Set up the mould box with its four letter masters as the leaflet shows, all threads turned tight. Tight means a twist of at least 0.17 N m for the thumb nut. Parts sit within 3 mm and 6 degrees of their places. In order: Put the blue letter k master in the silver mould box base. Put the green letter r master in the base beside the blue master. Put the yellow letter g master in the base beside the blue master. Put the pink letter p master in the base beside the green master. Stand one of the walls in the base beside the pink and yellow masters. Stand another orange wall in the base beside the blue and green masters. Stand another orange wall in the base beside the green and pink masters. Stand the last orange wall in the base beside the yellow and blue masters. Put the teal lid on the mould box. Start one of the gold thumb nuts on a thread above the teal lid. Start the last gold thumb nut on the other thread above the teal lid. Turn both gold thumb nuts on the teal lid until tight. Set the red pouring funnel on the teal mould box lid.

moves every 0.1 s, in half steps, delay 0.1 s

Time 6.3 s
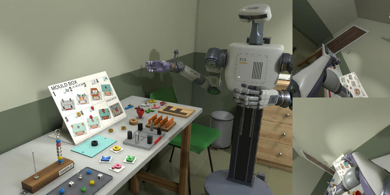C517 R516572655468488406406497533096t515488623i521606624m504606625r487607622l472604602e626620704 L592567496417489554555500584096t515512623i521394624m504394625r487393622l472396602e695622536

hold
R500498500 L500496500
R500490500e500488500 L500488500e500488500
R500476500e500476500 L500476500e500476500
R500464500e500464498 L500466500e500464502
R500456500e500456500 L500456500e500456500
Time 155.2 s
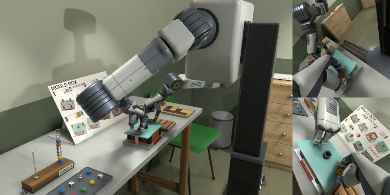C517 R508625557500600499401500516016t515531624i524561626m506562626r490541557l478541552e608580588 L490625523500600500420500440016t515469624i524438626m506438625r490459557l479459552e464559432

R502500498502630498500r500502499l500500499e453562329 L500500500498630500500
R502500498502602498500e450536379 L500498500498602500500m500506498r500499499
R502500498502554498500 L500498500498556500500
hold
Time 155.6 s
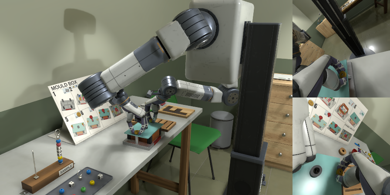C517 R508625557500600499444500583016t516531624i524562626m506562626r490543556l478542551e602593559 L490625523500600500401500516016t515469624i524438626m506438625r490458557l478459551e461557453

hold
Rt501513496 Lt500489497r500499499
R502500498500496498500t500506498i499495499m500497499 L500498500500494500500t500495499i500503499m500503499
R502500498500484498500t500499500i500501500m500501500 L500498500500482500500t500501500i500499500m500499500r500501500
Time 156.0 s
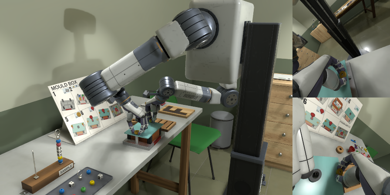C517 R508625557500600500450500587016t516531624i524562626m506562625r490543556l478542551e600593557 L490625523500600500403500523016t515469624i524438626m506438625r490458556l478459551e461556455

R502500498500446500500t500498500i500502500m500502500e526484569 L500500500500446500500t500502500i500498500m500498500r500501500
R502500498500410500500t500496500i500504500m500504500 L500500498500410500500t500504500i499496500m500496500
R500500500500388500500t499494500i499507500m500506500r500498502l500499502e537444651 L500500498500390500500t500504500i499496500m500496500
R500498498500384500500t499496500i499505499m500506499r500499504l500499503 L500500498500384500500i500497500
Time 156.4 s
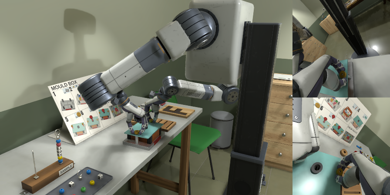C517 R508625557500600501425500566021t517529624i525565626m506565626r490543556l478542551e605590568 L490625523500600500400500491021t515472624i524435626m506435625r490458556l478459551e462558446

R500498500498382500500i499502499m500503499r500498507l501497504 L502500500500382500500i500498500m500498500r500500503l500501502
R500500500498382500500t499500500l501499505 L502500500500384500500r500501503l501502505e539518408
R500500504498386500500m500499500r500500504 L502498500502386500500r500501507l500501504
R500500504498392500500r500500502l500500503 L502500500502390500500e566544435
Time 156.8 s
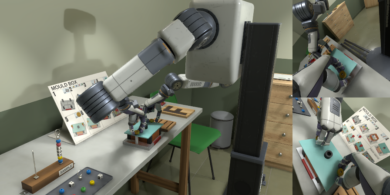C517 R508625557500600501401501483029t515525624i523569625m506570625r490541563l479539556e603570603 L490625522500600499444499417028t515474624i523431626m506432625r490459559l479460554e469562423

R498498502498396500500r500500502 L502500500502394502500r500500503l500500502
R498498502498396500500l500500502 L502500500502396502500r500500502
R498498502498394500500r500500502 L502500500502394502500r500500502
R498500502498392500500r500499501 L502500502500392502500l500500502
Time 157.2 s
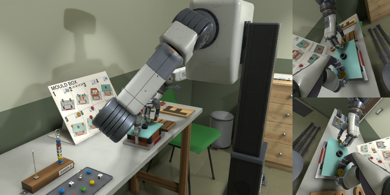C517 R508625557500600501429501429029t515525624i523569625m506569625r490541565l478539558e594560614 L490625522501600499503499400028t515475624i523431626m506432625r490459563l478460557e481570417

R496500500498388500500 L502500502500388502500r500500502
R496500498498384498500 L500500502500386502500
R496498498498382498500 L500500500500382502500l501500501e628570579
R498498498500380498500 L500500500498380502500
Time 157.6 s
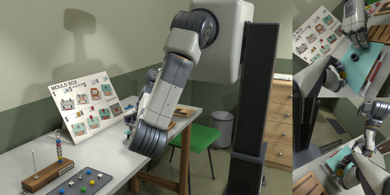C517 R508625558500600500505501400029t515525624i523569625m506569625r490540566l478539559e572558614 L490625523501600501576500435028t515475624i523431626m506432625r490460566l478460558e510589425

R498498500500400498500 L502500500498400502500
R498498498500442498500 L504500500498442500500
hold
R500500498
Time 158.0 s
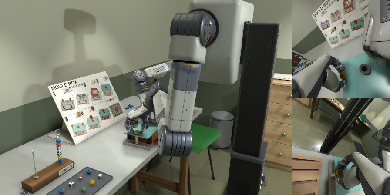C517 R508625557500600500556500417029t515525624i523569625m506569625r490540566l478539559e560557611 L490625523501600501599499484028t515475624i523431626m506432625r490460566l479460559e523594437

hold
Rt500505500i500496500m500496500 Lt500496500i500506500m500505500
R500500500500504500500 L500500500498506502500
R500500500500510500500t500505500i500496500m500496500 L500500500500510502500t500496500i500507499m500505500
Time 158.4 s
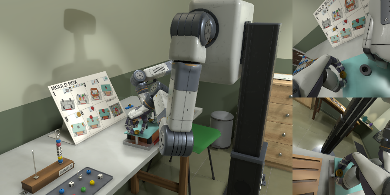C517 R508625557500600500557500418025t515527625i523567625m506567625r490540566l478539559e560558611 L490625523500600500599500485024t515473624i523434626m506434626r490460566l479460559e523594437

R500500500500514500500t500500499i500496500m500496500 L500500500500514500500t500496500i500507499m500505500
R500500500500516500500t500499499i500496500m500496500 L502500498500514498500t500501500i500502500m500505500e482494484
R500500500500516500500t500499500i500496500m500496500 L502500500500516500500t500499499i500502499m500501499
R500500500500520500500i500501500m500495500 L502500500500520500500t501493498i499504498m500503498r500500499l500500499
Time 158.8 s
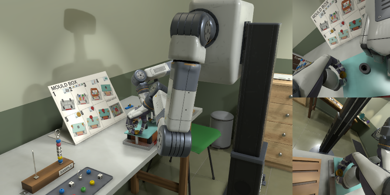C517 R508625557500600500550500414020t515527624i523563625m506563625r490540566l478539559e562558611 L490625523500600500597500478019t515471625i524437626m506438626r490460566l479460559e521593435

R500502500500552500500t501502500i500499500m500499500 L502500500500554500500t501488497i499507498m500505497r500500497l500500497
R502502502500594500500t501508498i500496499m500498498r500500498l501500499 L500500500500596500500t501490498i499506499m500505498e405458420
R502500502500622500500t501513496i499494498m500496497r500500497l501500497 L500500500500622500500t500492498r500500497
R502500502500630502500t502514496i499494498m500494497 L500500500500628498500t501490497i499506498m500505498r500500497l501499498
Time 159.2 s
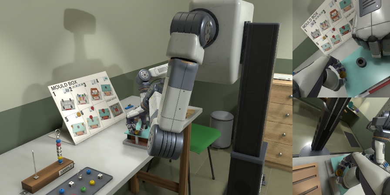C517 R508625557501600500518500402019t515528624i524562625m506562625r490540565l478539559e571558614 L490625523500600499583500445017t515470624i524438626m506438625r490460564l479460557e511589426

R500498500500622502500t502511497m500492497r500500497e606510502 L500500498500620498500t501488497m500506498l501499498
R500498500500612502500t501511497i499494498m500491496r500500497l501500498e596522485 L500500498500612496500t501487496i499507497r500500497l500499498
R500498500500606502500l501501498 L500500500500604496500r500500497l500500498
R502498500500606502500r500500497l500501498 L500500500500604498500t501488497m500507497l500500498
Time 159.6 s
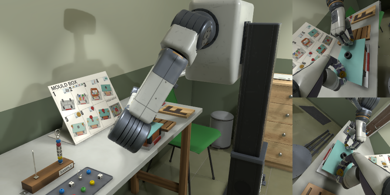C517 R508625557501600500441501420017t515530624i524561625m507562625r490540562l479540556e591560614 L490625522499600499517499401016t515469624i524438625m506438625r490460561l479459554e486574417

R502498500502606502500e570564432 L500500500500604498500r500499497l500499498
R502498500502604502500t502511497m499491497r500501497l500500498 L500500500500604498500
R502498500502608500500 L500500500500606498500
R502498500502614500500l500501498 L500500500500614498500i498508498r499499499l500500499
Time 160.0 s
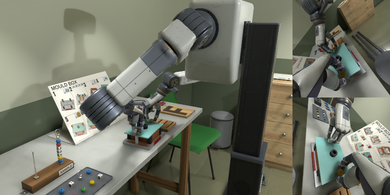C517 R508625557500600500403500477016t514530624i524561625m507563625r490540559l479540554e604571602 L490625523499600499449499414016t515469624i524438625m506438625r490459557l478458552e468561424

R502500500502622500500 L500500500500620498500
R502500500502628500500r499501499e486582325 L502500500498628498500e474486618
R502500500502634500500e458566324 L502500500498632500500
R504498498502606498500e450540377 L500498500500604500500t500493498i499506498m500504498r500499499
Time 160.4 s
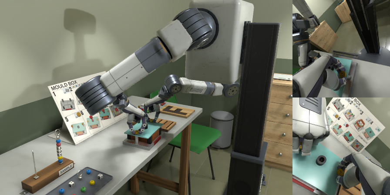C517 R508625557500600499416500554016t515530624i524561625m506562625r490541557l478541552e606588573 L490625523500600500403500476016t515469624i524438625m506438625r490458556l478458551e461557442

R504498498502558498500r500502499l500500499 L500498500500558500500
R504498498502518498500
Lt500492497m501505498
Lt500490497m500506498
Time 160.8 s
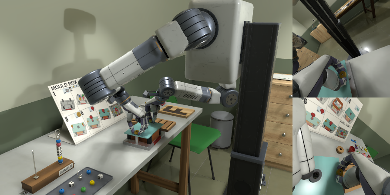C517 R508625557500600500450500587017t516530624i524561625m506562625r490543556l478541551e600593557 L490625523500600500403500524017t515470624i524438625m506438625r490457556l478458551e460555455

Lt500491497m500505498
R500500500500500500500t499511497 Lt501490497m500506497
Lm500506498
Li498507498
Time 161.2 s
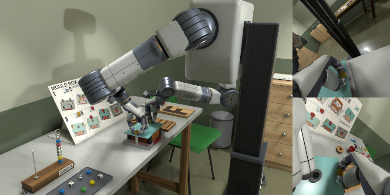C517 R508625557499600500450499587016t516530624i524561625m506562625r490543556l478541551e600593557 L490625523500600500403500524016t515469624i524438625m506438625r490457556l478458551e460555455

hold
R500500500
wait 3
Rt499511497i499495499 Lt501491498i499506498
R502498498500494500500t499505499i500498500m500496499 L500500500500494500500t501496499i500503499m500503499
R502498498500482500500t500499500i500501500m500501500 L500500500500482500500t500501500i500499500m500499500
R502500498500448498500t500498500i500502500m500502500 L500500498500448500500t500502500i500497500m500497500
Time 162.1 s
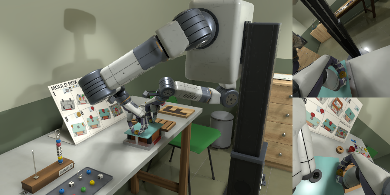C517 R508625557500600500449499586017t516529624i524561625m506562625r490543556l478541551e600593558 L490625523500600500403500522017t515470624i524438625m506438625r490457556l478458551e460555455

R502500498500410498500t500496500i500504500m500504500e537464615 L500500498500412500500t500504500i499496500m500496500
R502498500500388500500t500496500 L500500498500388500500t500504500m500496500
R502498500498382500500t500498500m500502500 L500500500500382500500t500502500i500497500m500496500r500500501l500500501
R500500500498384500500i500502500m500502500 L502500500502384500500r500500503l500501504
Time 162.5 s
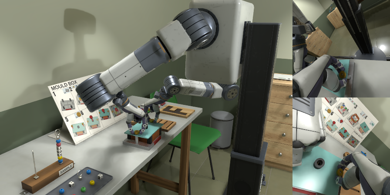C517 R508625557500600501409500542025t516525624i524565625m506566626r490543556l478541551e607584584 L490625522500600499407499463026t514474624i523434625m506433625r490457556l478458551e463558436

R500500500498388500500i500502500m500502500r500499502l500499501 L502500498502388500500t501501500i500498500r500501504l500501503
R500500502498390500500i500502500r500498506l501498505 L504500500502390500500i500499500r500502507l501502505e564546417
R500498502498394500500t499500500r500498504l501499504 L502500500502394500500r500501504l500501503e586566432
R500498504498394500500i500501500r500497504l500499503 L502500498500394500500m501500500r500499503l500500503
